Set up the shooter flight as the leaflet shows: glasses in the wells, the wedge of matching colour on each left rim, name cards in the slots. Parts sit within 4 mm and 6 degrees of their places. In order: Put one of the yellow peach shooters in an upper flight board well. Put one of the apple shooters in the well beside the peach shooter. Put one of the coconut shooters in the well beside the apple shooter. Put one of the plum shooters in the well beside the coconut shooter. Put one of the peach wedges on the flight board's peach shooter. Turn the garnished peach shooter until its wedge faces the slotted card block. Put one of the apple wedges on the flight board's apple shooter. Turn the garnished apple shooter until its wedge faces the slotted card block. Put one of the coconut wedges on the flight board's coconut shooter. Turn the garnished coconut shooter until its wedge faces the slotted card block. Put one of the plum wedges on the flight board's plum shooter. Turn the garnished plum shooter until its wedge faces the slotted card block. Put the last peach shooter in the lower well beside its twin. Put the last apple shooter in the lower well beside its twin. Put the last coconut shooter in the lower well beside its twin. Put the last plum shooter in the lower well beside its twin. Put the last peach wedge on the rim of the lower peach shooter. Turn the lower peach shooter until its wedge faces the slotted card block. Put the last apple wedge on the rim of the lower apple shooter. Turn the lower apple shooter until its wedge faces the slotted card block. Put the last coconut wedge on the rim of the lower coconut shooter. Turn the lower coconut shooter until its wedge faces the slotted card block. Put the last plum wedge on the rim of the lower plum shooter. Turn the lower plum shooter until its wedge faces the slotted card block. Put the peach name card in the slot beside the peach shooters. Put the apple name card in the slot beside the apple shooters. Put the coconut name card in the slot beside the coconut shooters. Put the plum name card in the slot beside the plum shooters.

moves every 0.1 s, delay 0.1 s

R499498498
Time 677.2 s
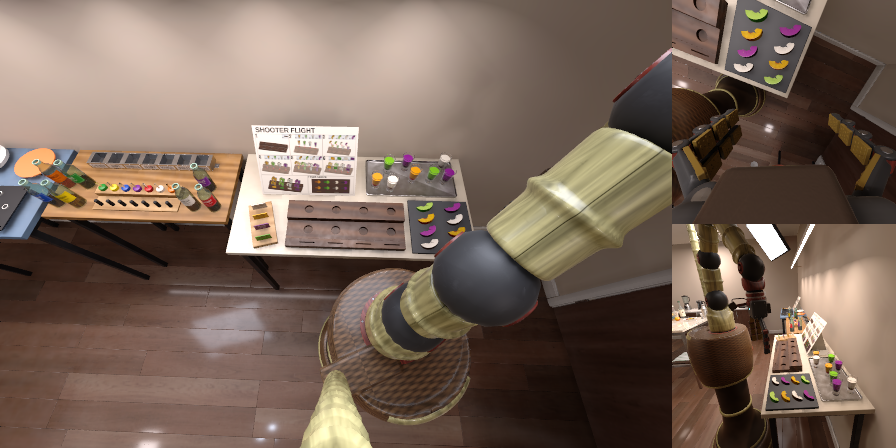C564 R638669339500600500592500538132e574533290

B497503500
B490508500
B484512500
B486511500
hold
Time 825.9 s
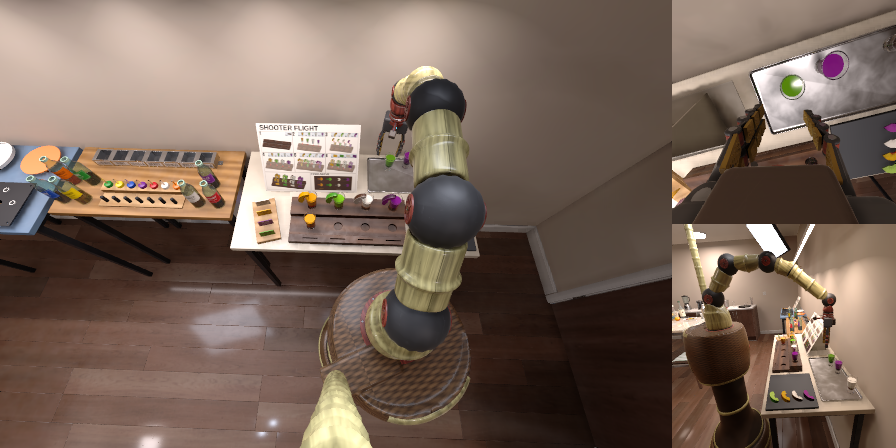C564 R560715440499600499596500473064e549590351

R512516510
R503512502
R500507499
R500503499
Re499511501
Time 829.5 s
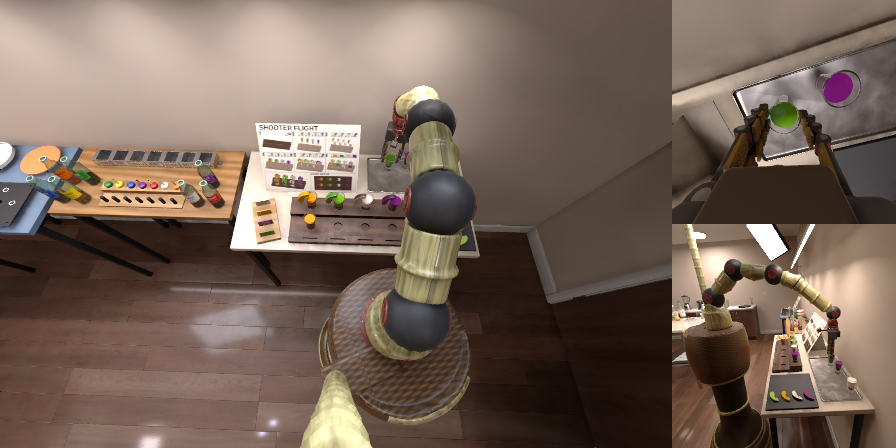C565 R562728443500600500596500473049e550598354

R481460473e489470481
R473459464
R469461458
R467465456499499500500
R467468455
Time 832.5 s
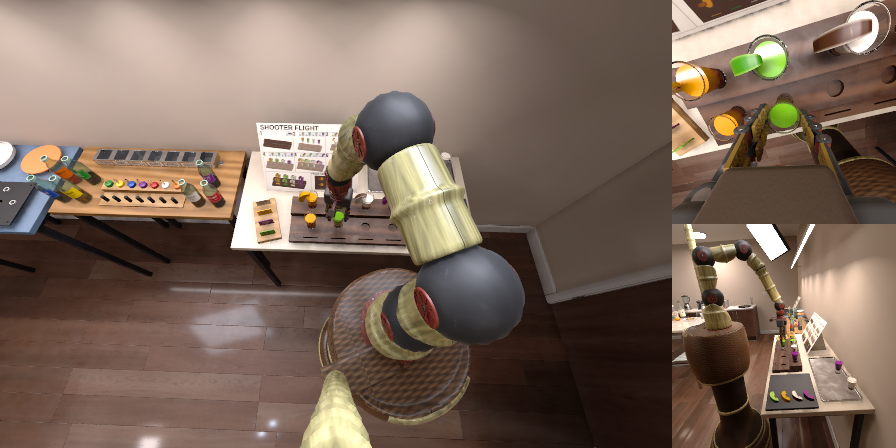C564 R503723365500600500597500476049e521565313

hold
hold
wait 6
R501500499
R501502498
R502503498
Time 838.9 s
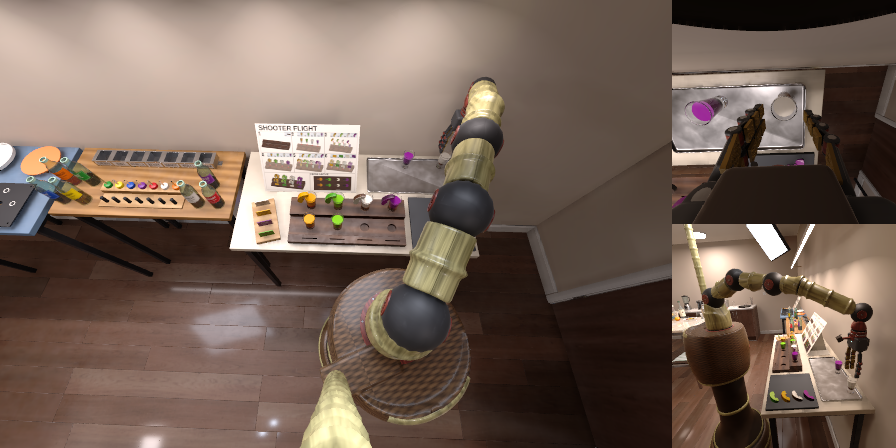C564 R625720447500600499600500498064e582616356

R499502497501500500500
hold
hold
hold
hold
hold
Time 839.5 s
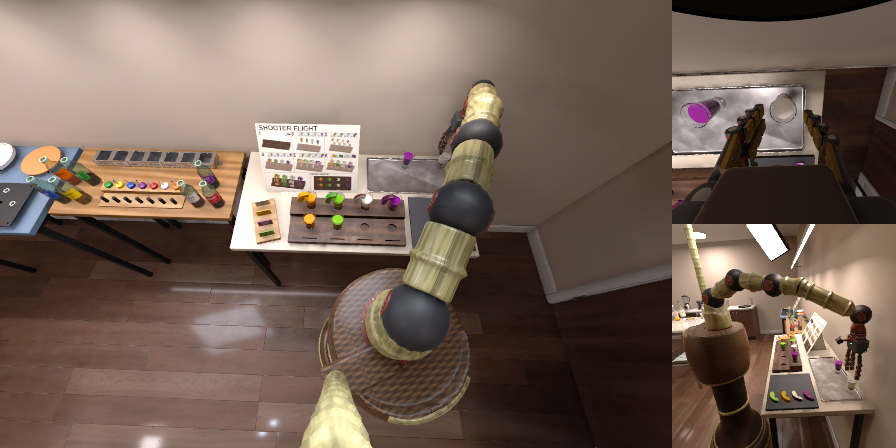C564 R625721447500600500600500498064e583617356

R497498497
R496497497
R497497497
hold
hold
hold
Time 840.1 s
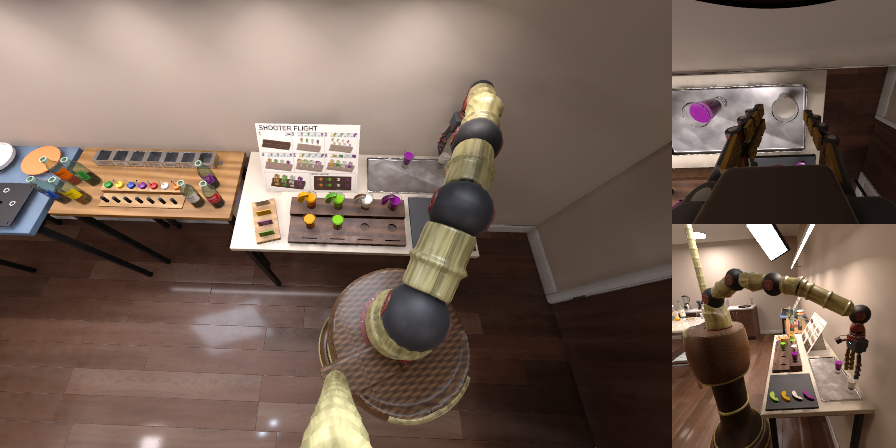C564 R625721447500600500600500498064e582616356

R501505497
R501512497
R501518497
R500517499
R499513498
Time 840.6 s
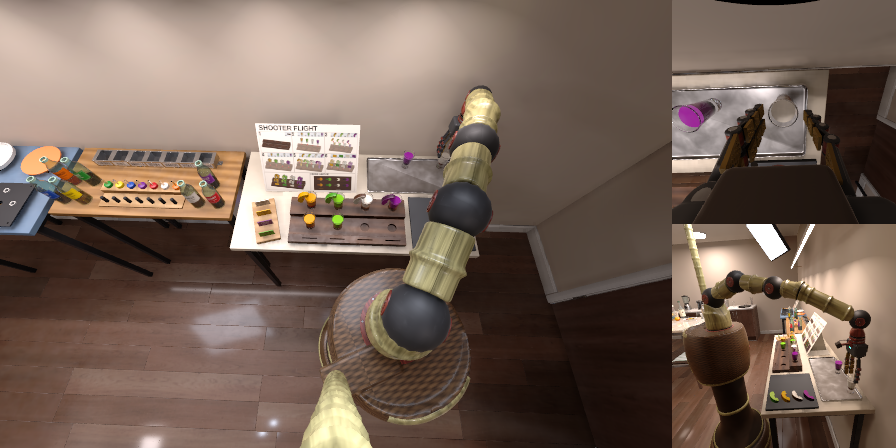C564 R625728447500600500600500498064e583622357

R498507498501500500481
R499502497
R499500496
R499499497
R499499498
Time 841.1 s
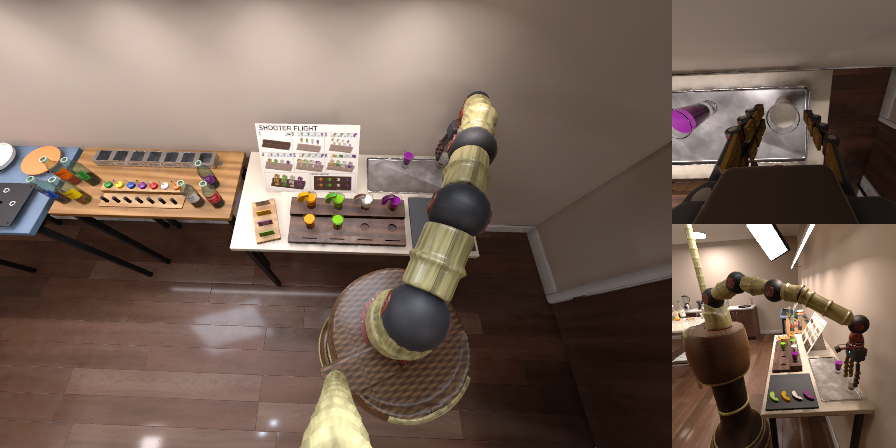C564 R625731447500600501600500498063e583623357

hold
hold
hold
hold
R499497498500500500494
hold
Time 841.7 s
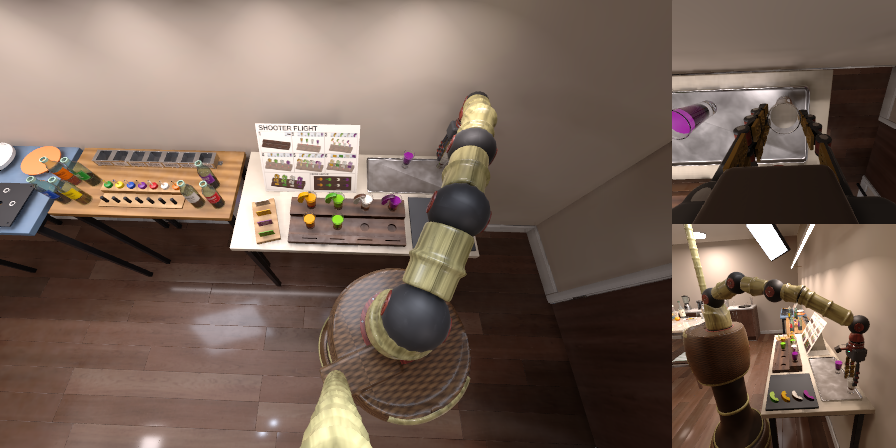C564 R625732447500600501600500498049e583623357

hold
hold
hold
R499487497
R497477496
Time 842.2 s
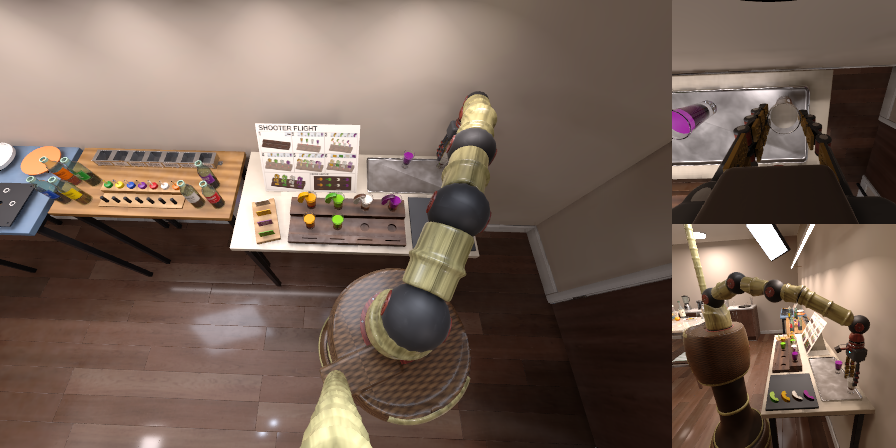C564 R625731447499600500600501498049e583622357

R489470489e492481495
R479471480
R470469473
R465468468499500500500
R462469465
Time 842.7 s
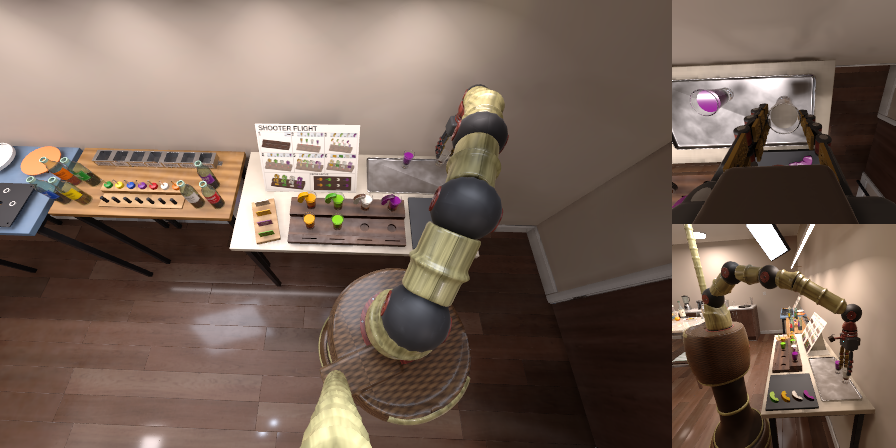C564 R615717438500600502600500498049e575598348

R459470463
R457471461
R456472460
R456473460
R455474460
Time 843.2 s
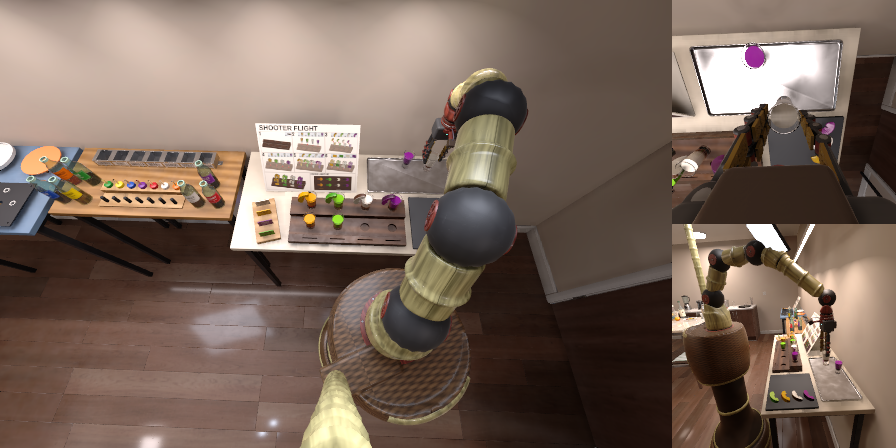C564 R593702418501600502600499498049e562572332

R455477459
R454479459
R453481459
R453483458
R453488457
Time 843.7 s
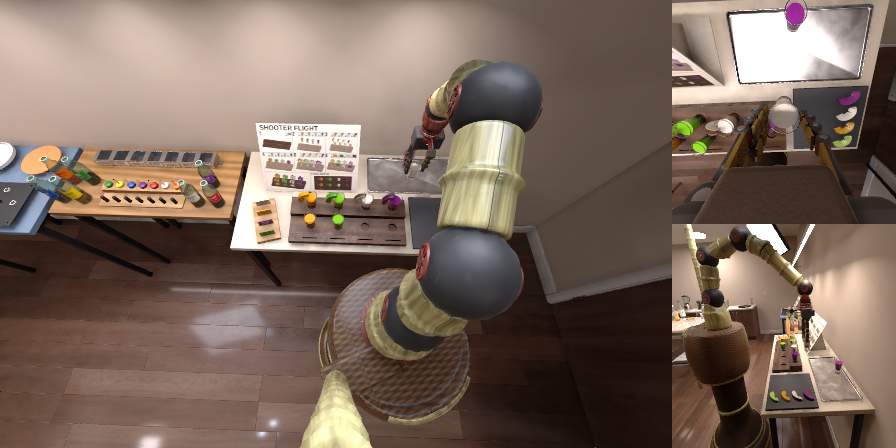C564 R569692397501600501600499498049e549555314

R452491458
R452498457
R453505458
R456518460
R460529465
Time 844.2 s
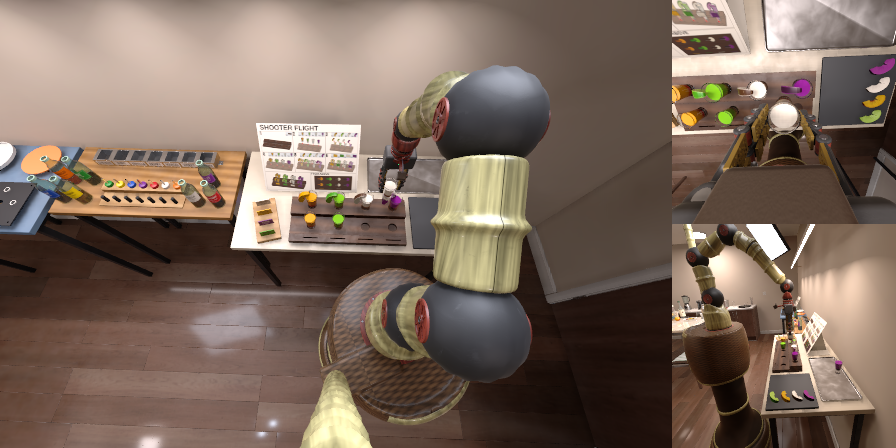C564 R544692375501600501600499498049e539548299

R470543473
R480552483
R490551490
R497542496
R501528498
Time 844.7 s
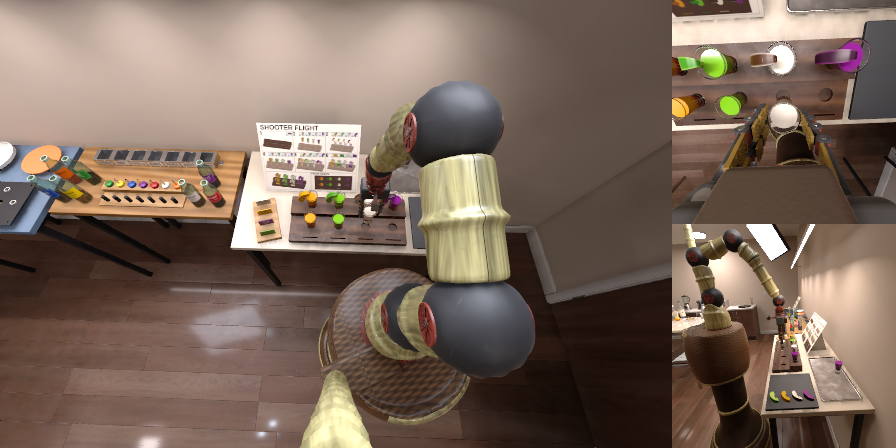C564 R532717364501600500600499498049e535560310

R501515499
R501505499
hold
hold
hold
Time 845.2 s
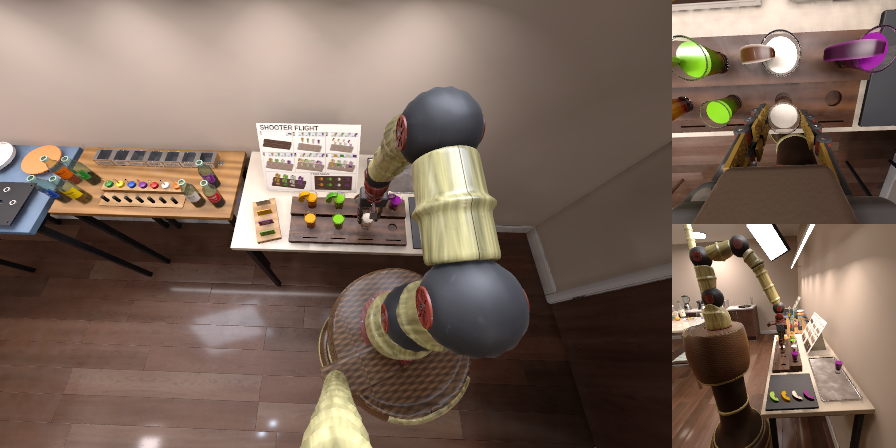C564 R532723364500600500600500498049e535562313

hold
hold
R501499501
R502499501
hold
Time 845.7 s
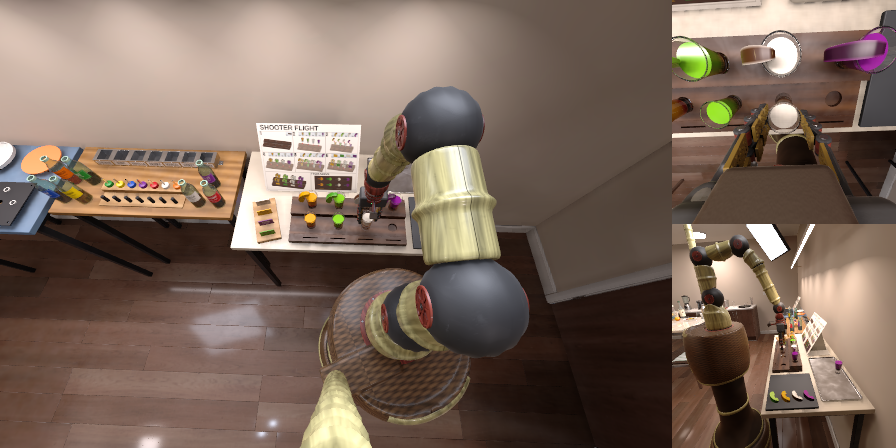C564 R532723364500600500600500498049e535563313

hold
R500498499
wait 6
R500499499
R499501499
R498502499
R498502499
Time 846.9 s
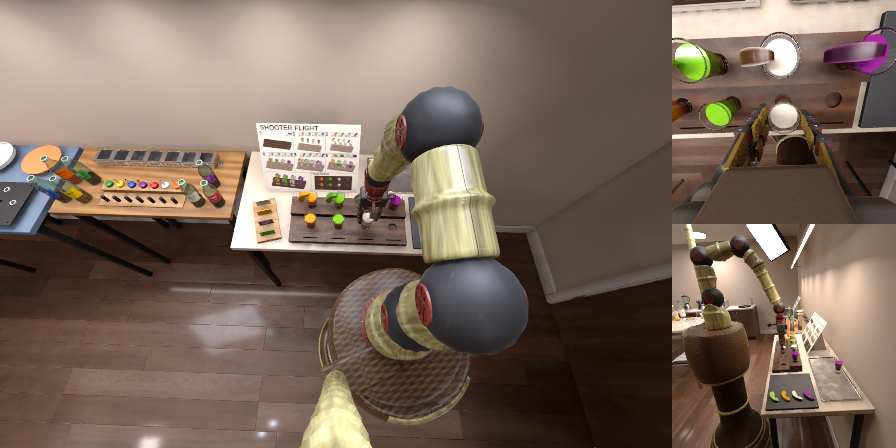C564 R532724364500600500600500498049e535564314

R500502499
R501503499
R501503499
R500503499
R500503499
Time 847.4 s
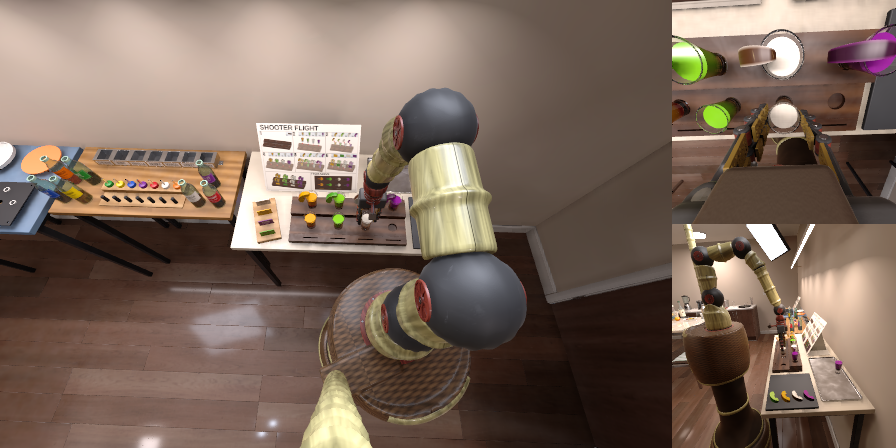C564 R531727365500600500600500498049e535565315

R500503499
R501503499
R501502499
R500501499
R500498499
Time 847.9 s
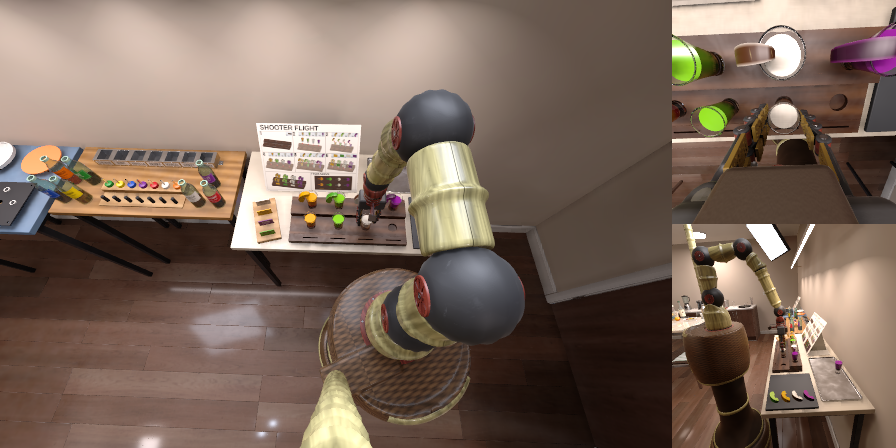C564 R531729365500600500600500498049e535567317

hold
hold
hold
hold
hold
R500498499500500500515
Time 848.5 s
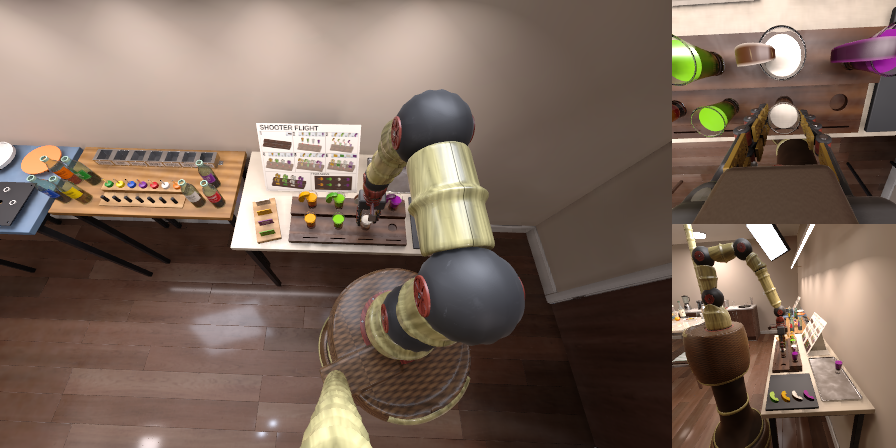C564 R531729364500600500600500498049e535566316

hold
hold
hold
hold
R501499499
hold
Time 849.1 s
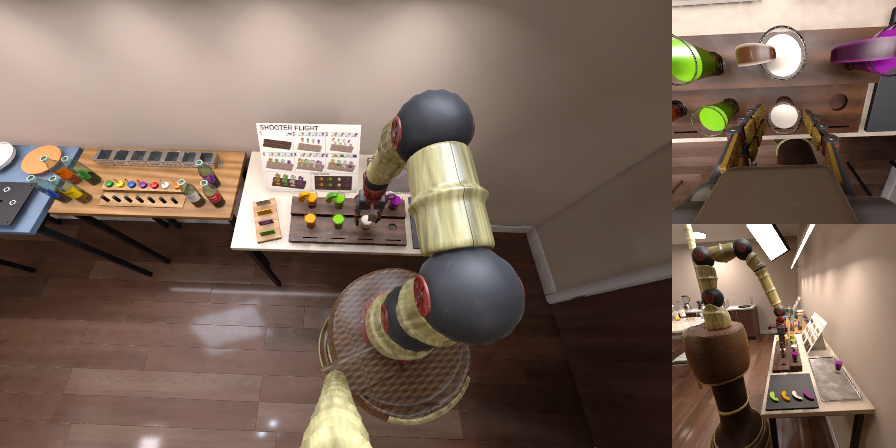C564 R531729365500600500600500498064e535566317

hold
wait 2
R500484499
R501469501
R507458509
R515456520
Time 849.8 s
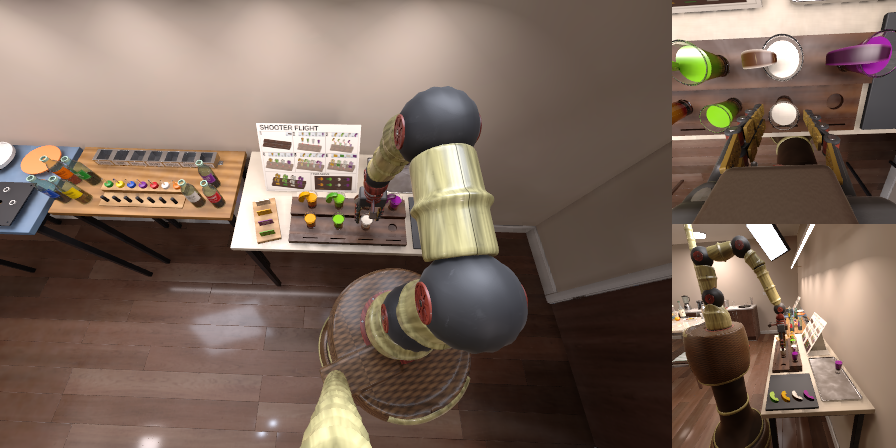C564 R532721365500600500600500498064e536560311

R523462534
R529473545
R533484551
R535490552
R535494551
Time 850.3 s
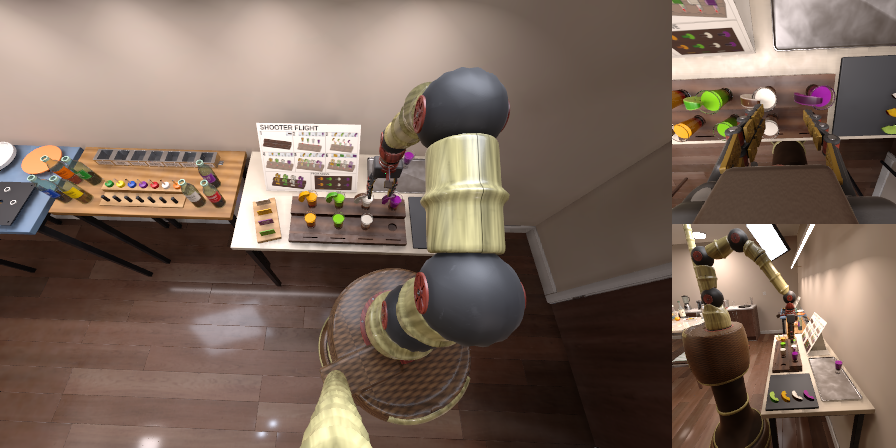C564 R546706388499600500600501498064e543559319

R534497550
R533500550
R533503550
R533505551
R533507551
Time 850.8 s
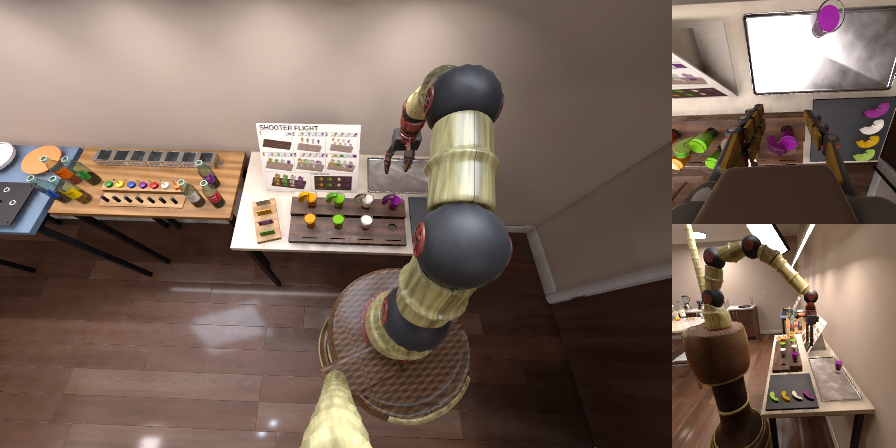C564 R564706416499600499600501498064e552573337

R533510550
R532512548
R529514544
R524515538
R515516524
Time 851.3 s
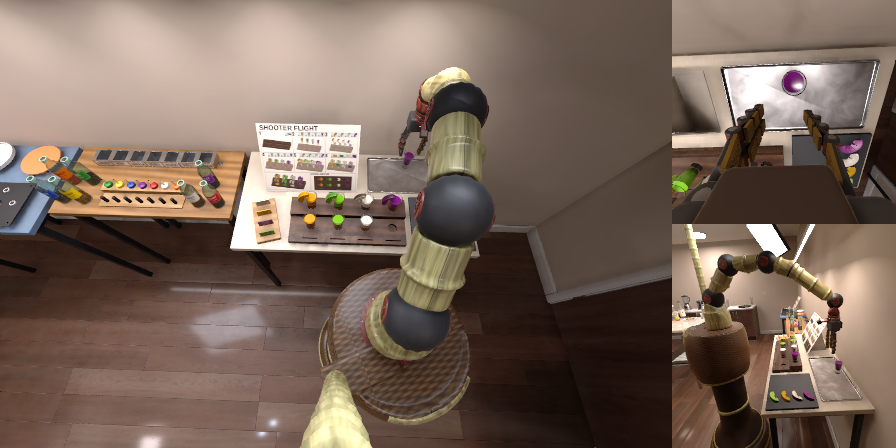C564 R581714442499600499600501498064e560595353

R507515511
R501511502
R499506498
R499502498
R499500499
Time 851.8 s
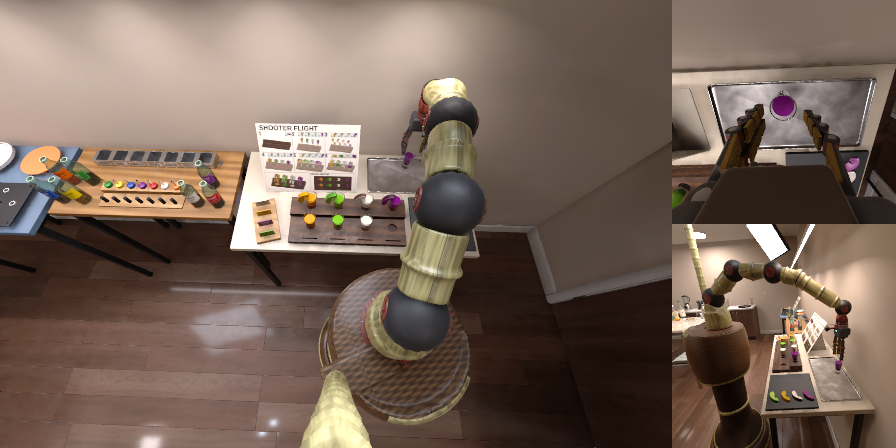C564 R584721447500600500600500498064e562601356

hold
hold
hold
hold
R499497497
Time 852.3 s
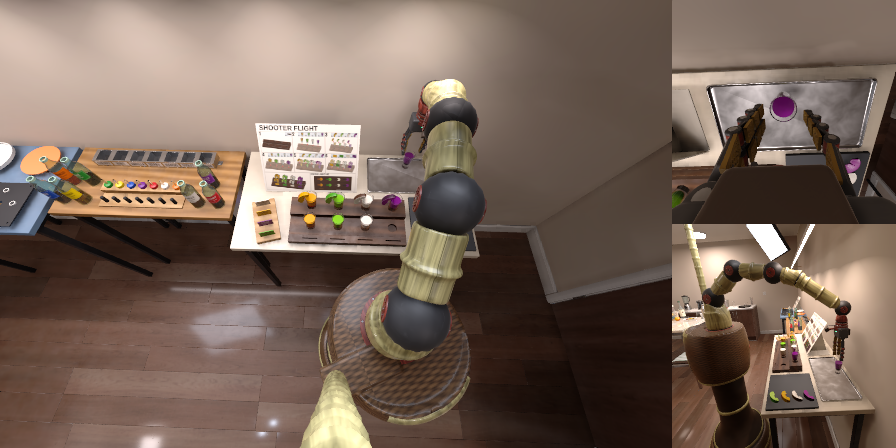C564 R584721447500600500600500498064e562601356

R498496496
hold
hold
hold
R500506500
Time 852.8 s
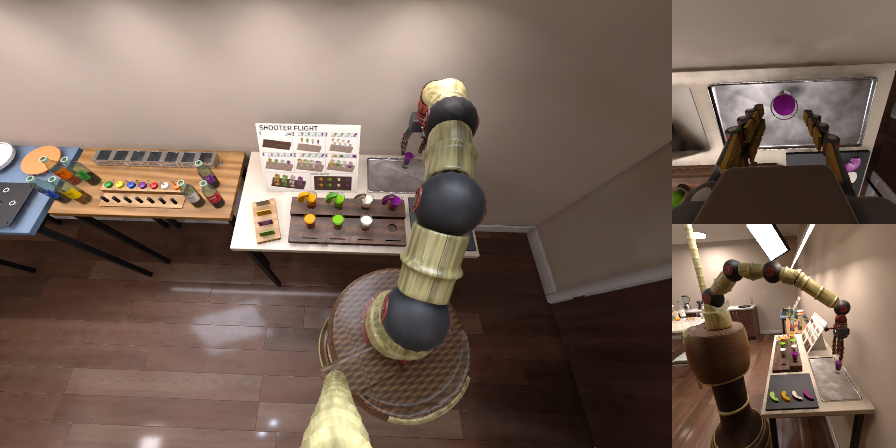C564 R584721446500600500600500498064e561601356

R500514502
R500519501
R499518499
R499513497
R499507498501500500481
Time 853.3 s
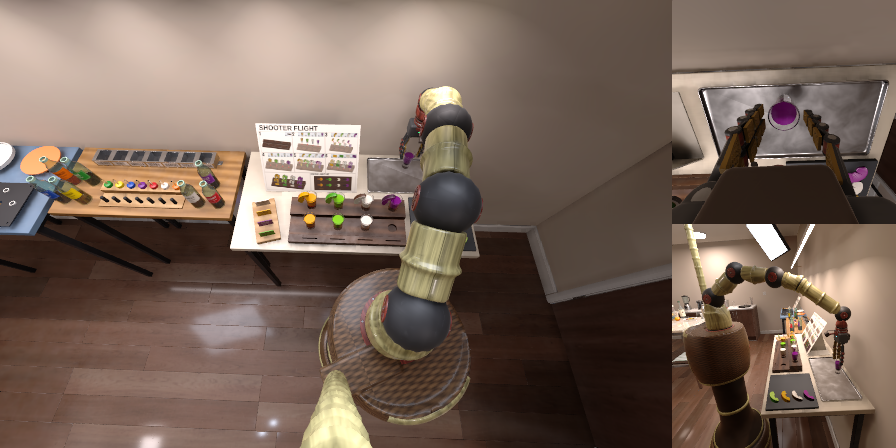C564 R584730447500600500600500498064e562608358

R500502498
R500501497
hold
R499499499
hold
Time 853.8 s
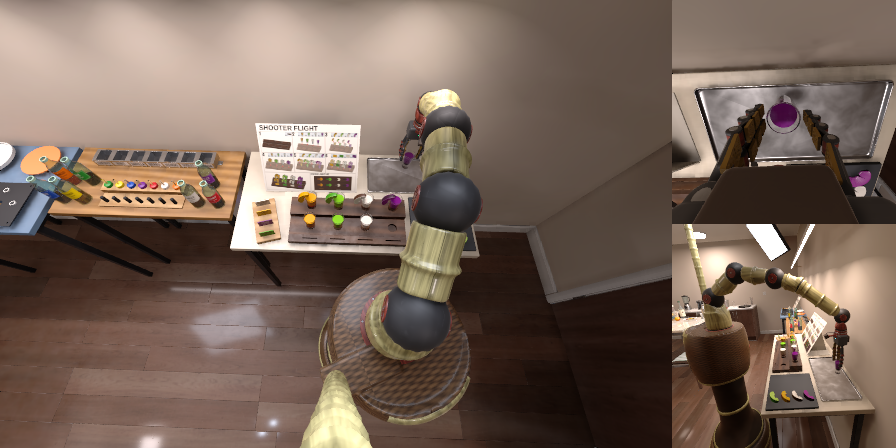C564 R584732447500600500600500498057e562609358

hold
hold
hold
R499497498500500500495
hold
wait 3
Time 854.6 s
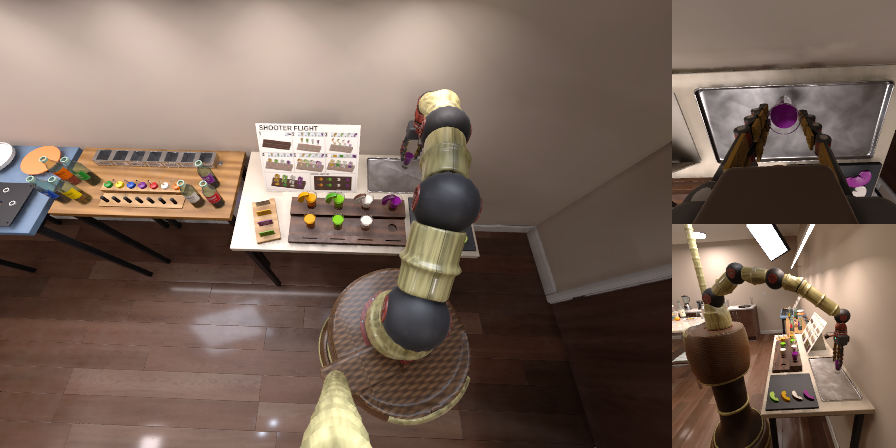C564 R584732447500600500600500498049e562609358

R500485497
R499471494e498488496
R495459482e494473487
R490455468
R488456459
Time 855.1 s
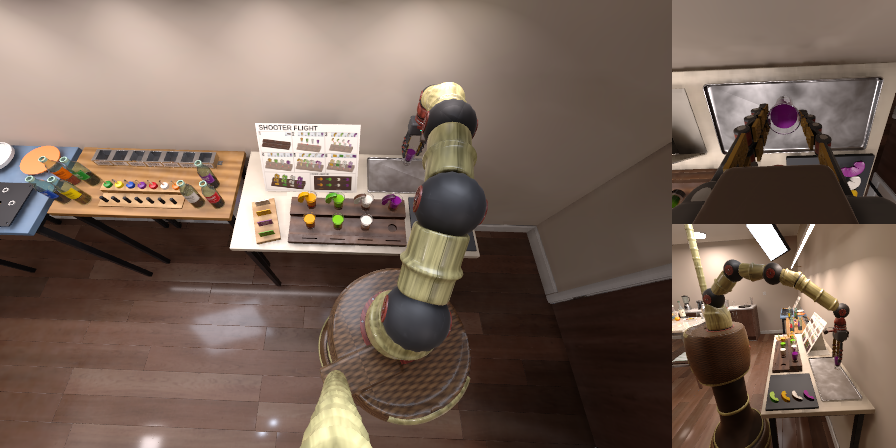C565 R582720441500600501600500498048e560593349

R487461454
R486465451
R485465448
R484468445
R483471442
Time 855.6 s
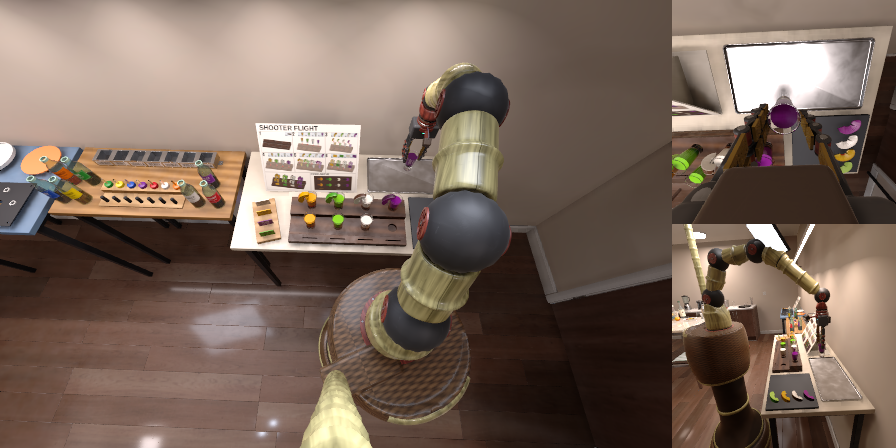C564 R575700417500600502600500498048e555567329

R482476440
R482480440498500500500
R482488439
R482497439
R483513441
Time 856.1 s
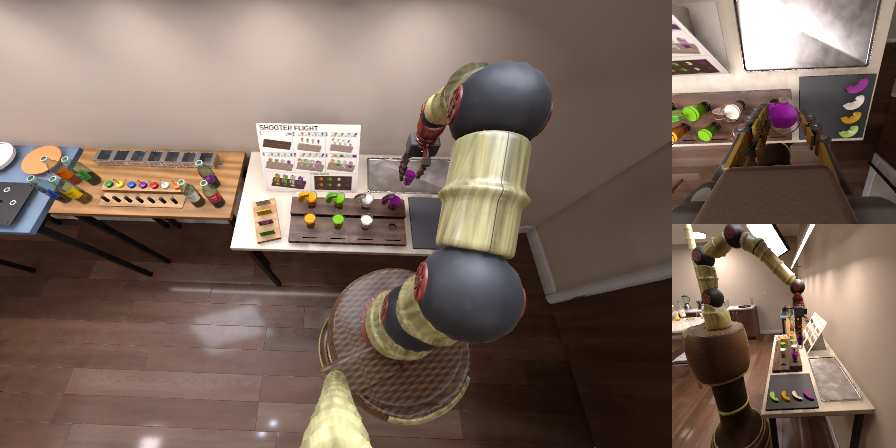C564 R566691385500600501600500498048e548551306

R485527447
R489543461
R493552476
R496551487
R499541495
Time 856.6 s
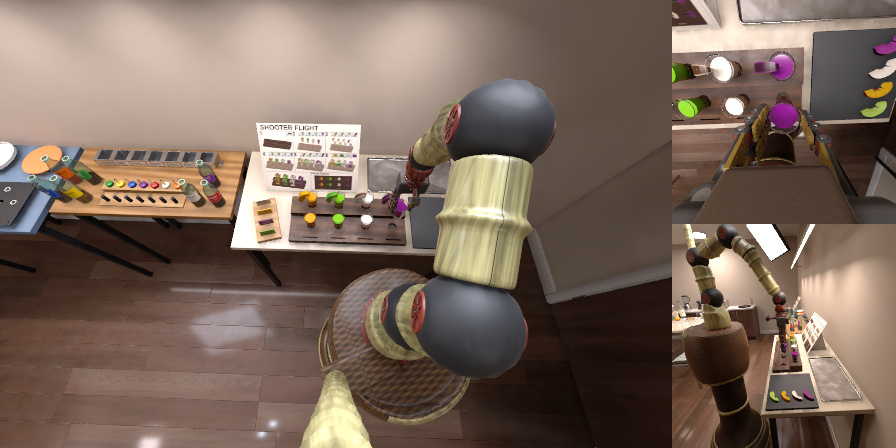C564 R560712365500600499600500498048e548558309

R501526497
R501513497
R500503498
hold
R499498499
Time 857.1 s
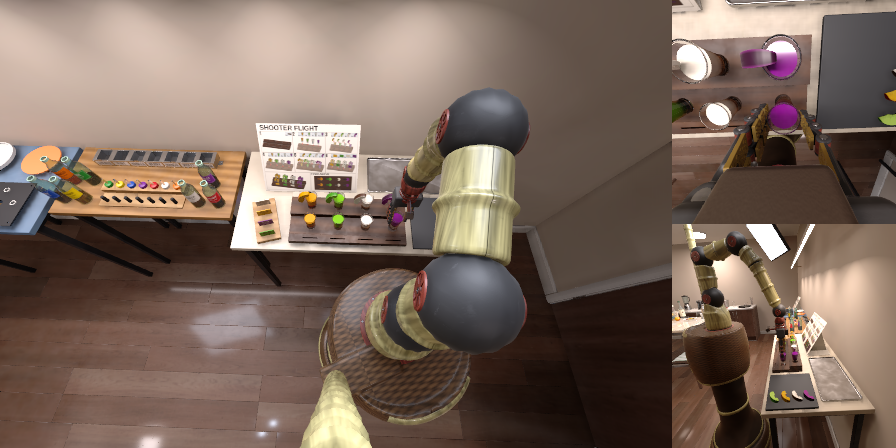C564 R560723364500600500600500498048e549563313

hold
hold
hold
R500498499
R500498500
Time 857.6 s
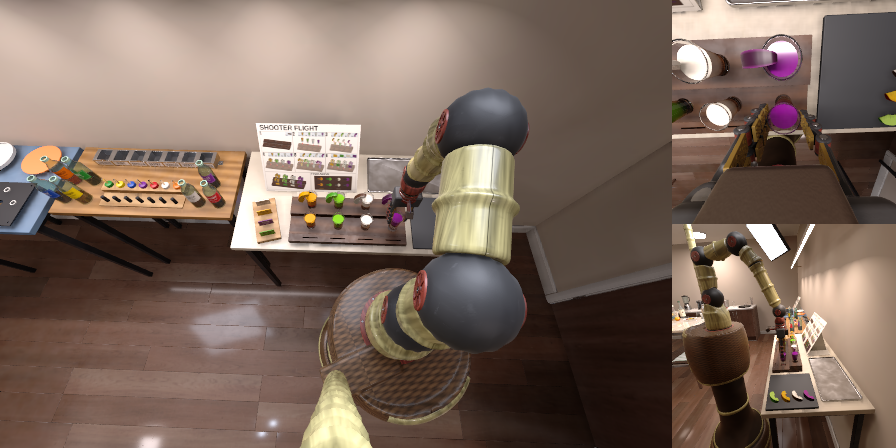C564 R560723364500600500600500498048e549563313

hold
R500498499
hold
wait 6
R499499499
R498501498
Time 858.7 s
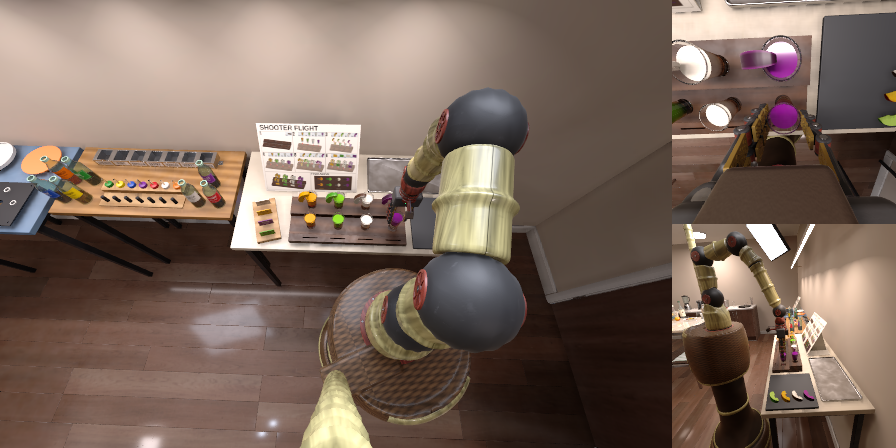C564 R560724364500600500600500498048e549564313

R498502497
R498502498
R499502498
R500502498
R500502499
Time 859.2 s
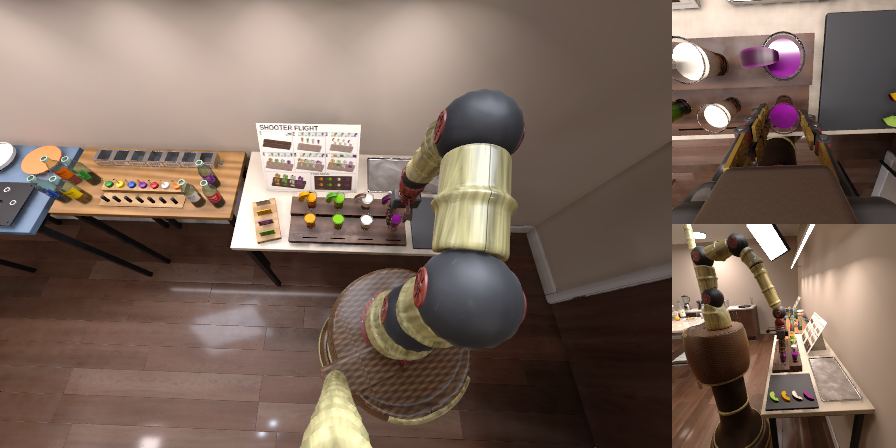C564 R560726364500600500600500498048e550565314

R500503499
R499504499
R499504499
R500503499
R500502498
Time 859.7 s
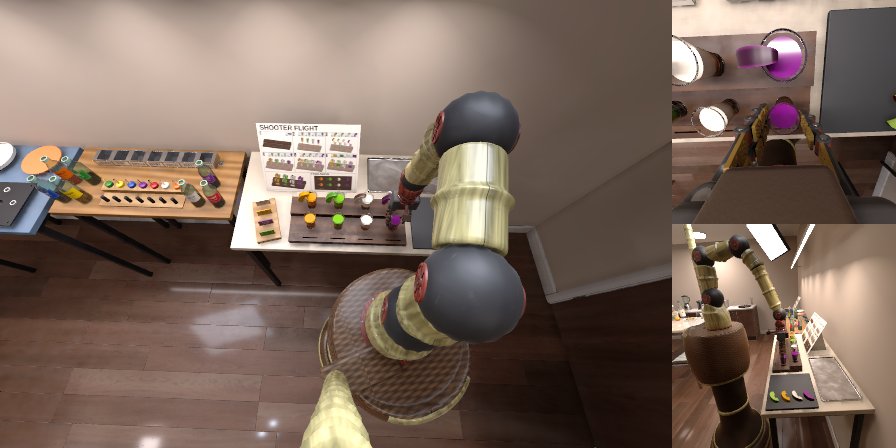C564 R560729364500600500600500498048e550567316

R499501498
R499498498
hold
hold
hold
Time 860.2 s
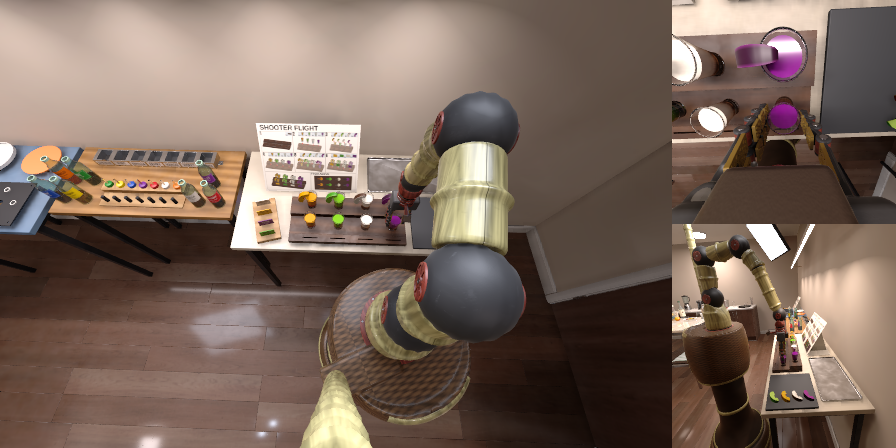C564 R560729364500600500600500498048e550567316

hold
hold
R500498498500500500516
hold
hold
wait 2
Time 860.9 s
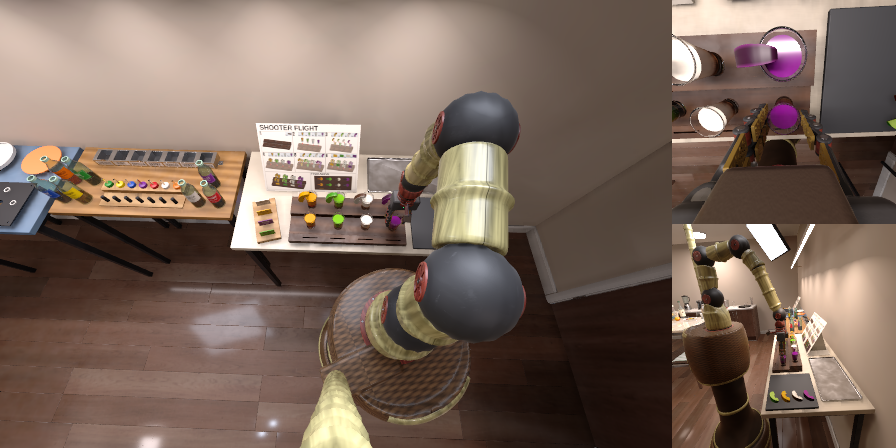C564 R560729364500600500600500498056e550567316

hold
hold
hold
R499487499
R501477499500501501522
R510477498500508504500
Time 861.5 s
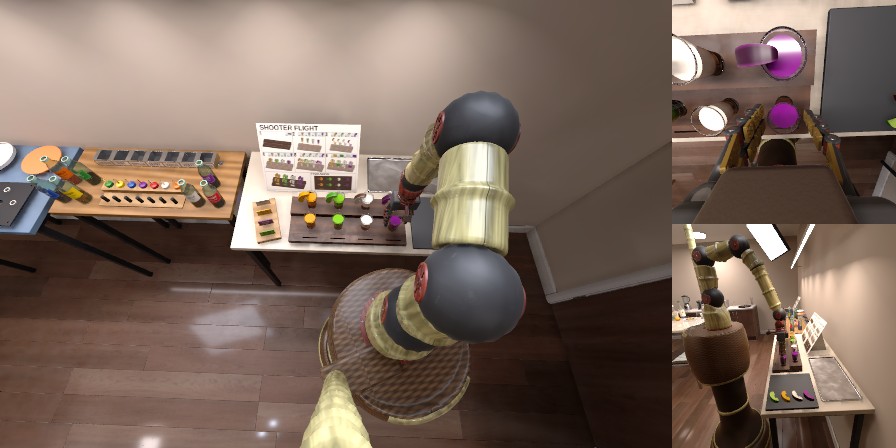C564 R559726363500600500600500498065e550564313

R521486496500516508500
R532493497500526513500
R538499497499533517500
R539501498499535518500
R536502497499536518500
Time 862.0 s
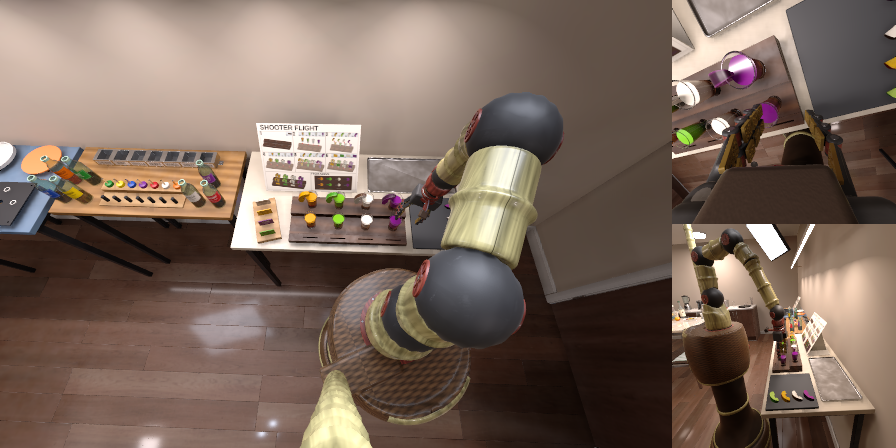C564 R574721363478597504587522456076e567565311

R533503497499537518500
R531503496500537518500
R530503496500536517500
R530504497499536517500
R530505498499536518500
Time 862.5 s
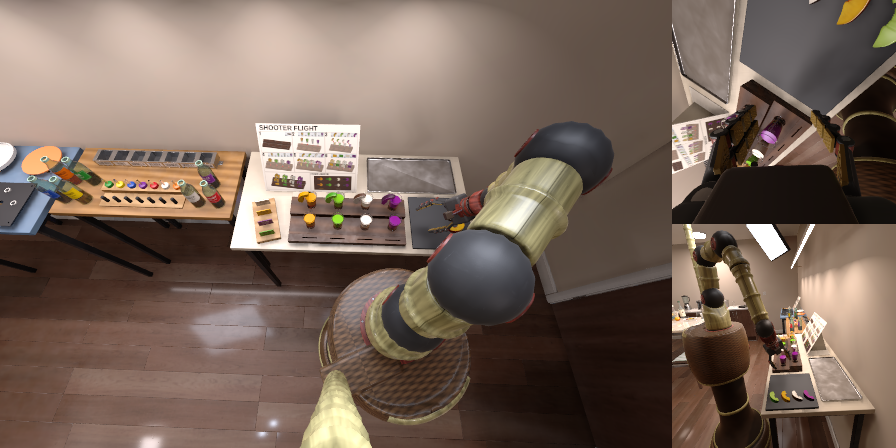C564 R592723362455585527527541413087e586575306

R531505498500537518500
R532505498500537517500
R531506497500536517500
R533507497500536517500
R535508497500537517500
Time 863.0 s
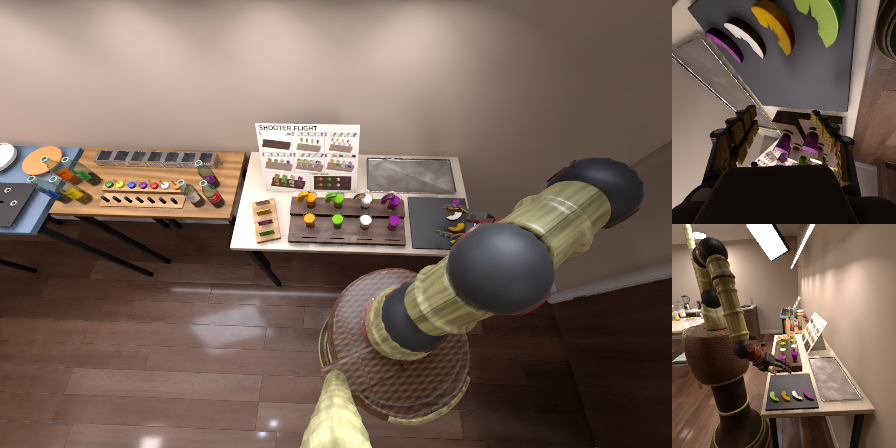C564 R609727362458570557452536420087e601585298

R536511497500536517500
R535514497500532516500
R526516498500523511500
R515517498499515506500
R505514499499507502500
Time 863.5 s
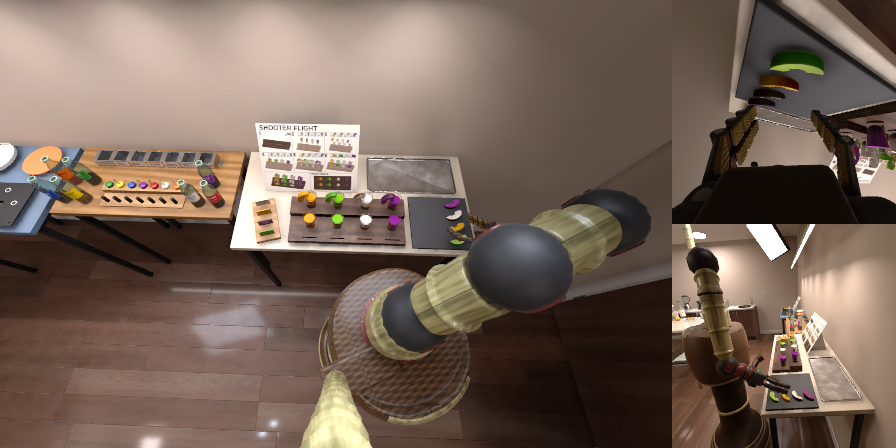C564 R626735361477561576410515460087e609596294

R499509499500502500500
hold
R499500499
R500498499
hold
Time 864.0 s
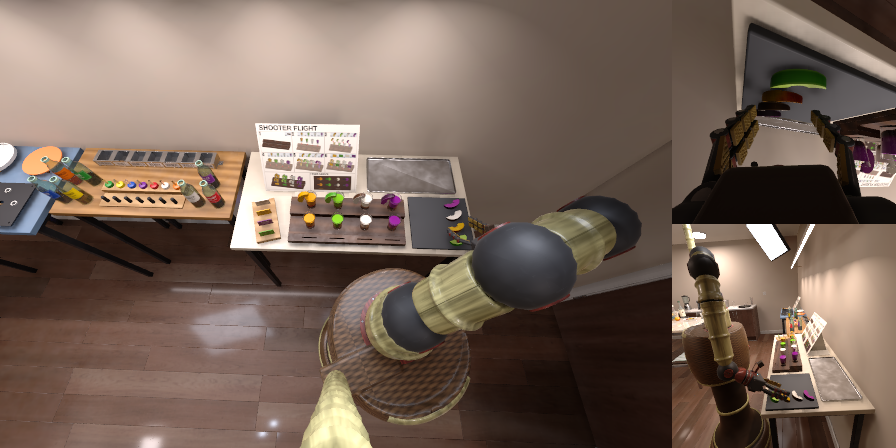C564 R627739361479561576408514464087e610598294

hold
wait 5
R499499501
R499500503500499500500
R499501504500498500500
R500501504
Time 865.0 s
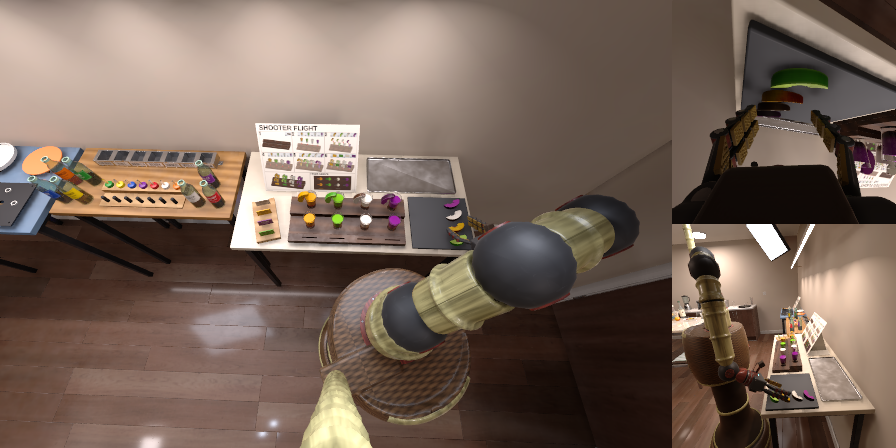C564 R627740363478561576409514462087e610599295

R500501504500499499500
R499501503500499499500
R499502501
R499503499
R500503498
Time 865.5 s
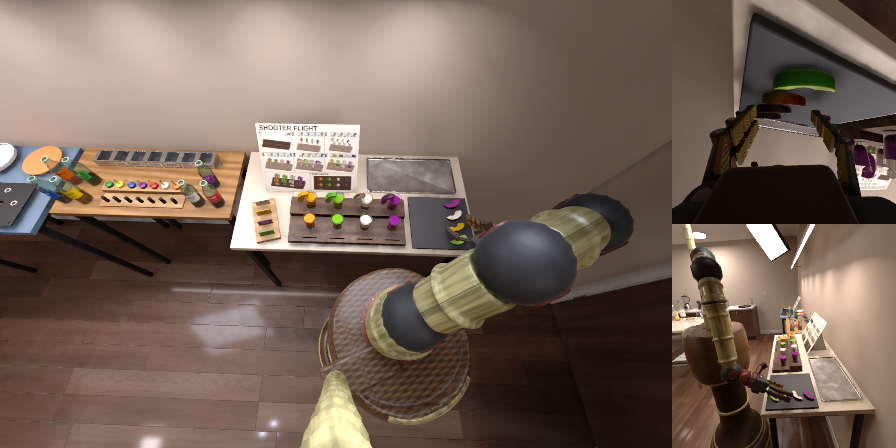C564 R627742364477561576409515461087e610601296

R499503498
R499503499
R499503499
R500502499
R500501499
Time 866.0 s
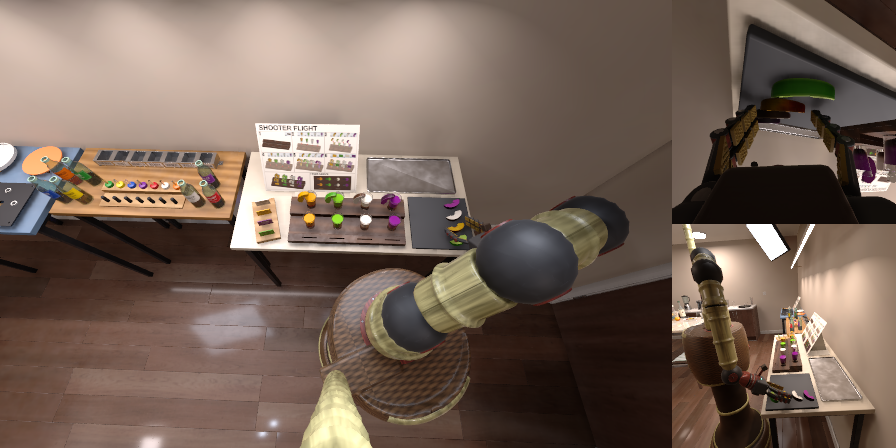C564 R627744364477561576409515461087e611603297

hold
Re499504498
R499499498500500500472
hold
hold
